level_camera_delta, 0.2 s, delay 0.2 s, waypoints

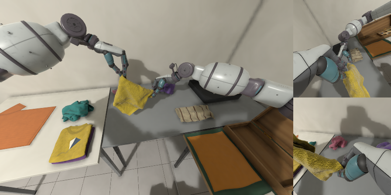R 43 425 508, -54 72 -44, -39 25 89, 0, tips 22 46 154, 31 63 155, 5 56 153. L -130 254 479, 22 97 -9, -92 18 -34, 0, tips 21 -50 153, 32 -65 156, 7 -55 151. Base. Head -10 42. Camera 1415, 0 67 74, 100 0 0

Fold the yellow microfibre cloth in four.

R515475509510503497500t503538483i497475488m502493496 L490509503495470502500t505467485i496526488m500506497 B500500500 E500500
